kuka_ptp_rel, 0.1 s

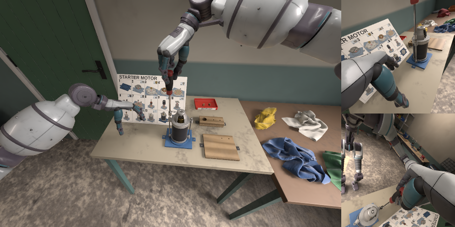R joints 123 28 -84 89 135 -83 -68, 639 45 384, -3 6 -100, -64 76 7, 9, tips 14 38 151, 24 79 155, 9 56 79. L joints 49 56 -22 116 80 -70 5, 618 244 126, -18 -25 -95, -81 58 0, 111, tips 21 8 153, 34 -123 155, 9 -124 154. Torso joints 466. Base. Camera 205 7 610, 73 7 -69, 9 -100 0

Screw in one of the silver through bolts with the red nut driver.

R: PTP_REL {A1 0.12, A2 -0.15, A3 -0.08, A4 -0.26, A5 0.19, A6 -0.48, A7 0.19}
R: GRIP(0.0)
L: PTP_REL {A1 -0.02, A2 0.03, A3 0.02, A4 0.11, A5 -0.03, A6 0.00, A7 0.08}
L: GRIP(110.9)
